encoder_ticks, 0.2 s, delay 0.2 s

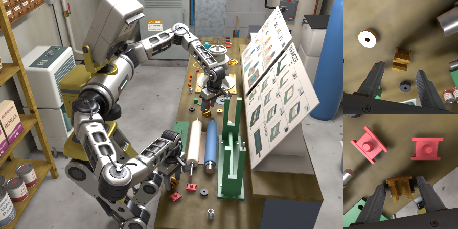R joints 74 53 -94 125 72 -82 -81, 338 -184 20, 1 0 -100, -43 -90 0, 52. L joints 105 51 -125 99 -82 81 4, 410 308 56, -20 16 -97, -64 -77 0, 52. Torso joints 357. Base. Camera 551 -1046 949, -19 80 -57, 98 21 -3
2890,2656,977,3470,2865,1117,1123,52,3247,2625,625,3173,1113,2969,2091,52,357,0,0,2048

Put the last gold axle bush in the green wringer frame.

2928,2634,1024,3482,2930,1026,1352,52,3247,2625,625,3172,1113,2969,2091,52,357,0,0,2048
